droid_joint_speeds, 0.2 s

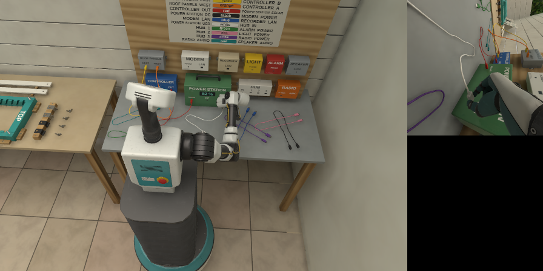R joints 27 23 92 55 -82 -98, 584 -287 913, 62 -9 -78, 1 99 -10, 3, tips 20 36 124, 15 63 126, 7 44 64, -10 42 57, -22 41 52. Torso joints 373. Base. Camera -605 -218 2168, 60 3 -80, 6 -100 1

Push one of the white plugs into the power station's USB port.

[-0.57, 0.22, 1.04, -0.29, 0.33, 0.90, 1.00, 0.011, 0.024, -0.009, 0.006, -0.015, -0.002, 0.000, 0.000, 0.000, 0.000, 0.005, -0.005, 0.000, 0.000, 0.000, 0.000, 0.000, 0.000, 0.00]
